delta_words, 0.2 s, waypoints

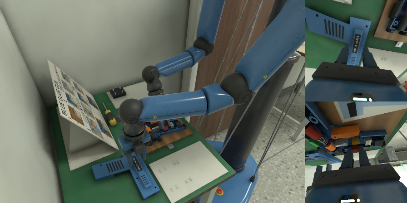R 47 602 597, 26 82 -52, 89 1 46, 21. L -64 591 419, 0 100 0, 88 0 47, 42. Base. Camera 1432, -1 62 78, 100 1 0

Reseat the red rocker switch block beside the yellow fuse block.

R down 5 away 1 close 10 B500500500
